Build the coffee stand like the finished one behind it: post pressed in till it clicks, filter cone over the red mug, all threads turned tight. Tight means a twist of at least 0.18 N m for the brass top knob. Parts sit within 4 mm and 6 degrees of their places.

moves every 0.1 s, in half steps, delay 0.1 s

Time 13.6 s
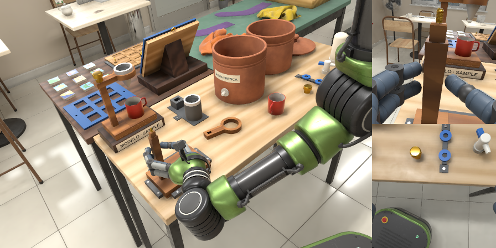C539 R628613461464587534569500573126t500425646i512574647m488574647e664575369 L468623382432511572573501569028t500523644i512477647m488478646e565575353

L532484466486498485500t500505501i500496500m500495500
L530470473478496479500t500512500i500489500m500488500
L528456480472496473500t500519500i500482500m500481500
L526440489469496469500t500517500i500483500m500483500
L522428498466498468500t500511500
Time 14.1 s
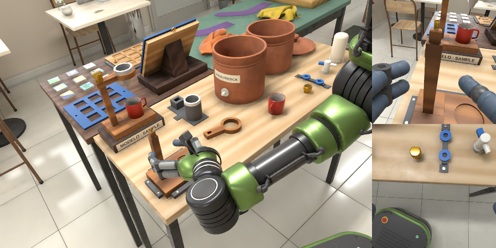C539 R628613461464587534569500573126t500425646i512574647m488574647e664575369 L475618376433527569571500570054t500536645i512465647m488465646e574574358

L523420515466502466500m500495500
L525416532465506464500
L529424554466512466500
L534438572466516468500
L543464590472524473500
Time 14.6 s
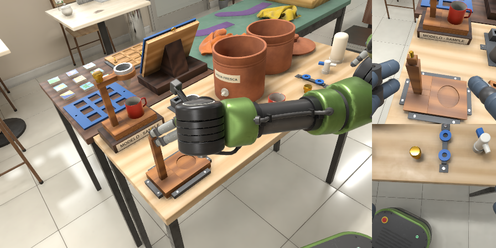C539 R628613461464587534569500573126t500425646i512574647m488574647e664575369 L481601382448564557574500567075t500547645i512455647m488455647e581573356

L550488600475528476500
L560514604480530481500
L564530603483532484500
L570542597489532489500
L573550592491530490500
